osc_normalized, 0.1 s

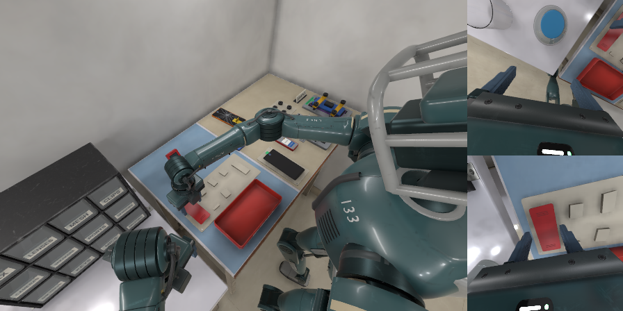R 511 73 43, 0 0 -100, -23 -97 0, 57. L 377 283 199, -1 1 -100, 1 -100 -1, 110. Base. Camera 233 295 715, 29 -56 -78, -89 -45 0

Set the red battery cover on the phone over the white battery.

[0.000, 0.000, 0.000, 0.000, 0.000, 0.000, -0.03, 0.000, 0.000, 0.000, 0.000, 0.000, 0.000, -1.00, 0.000, 0.000, 0.000]
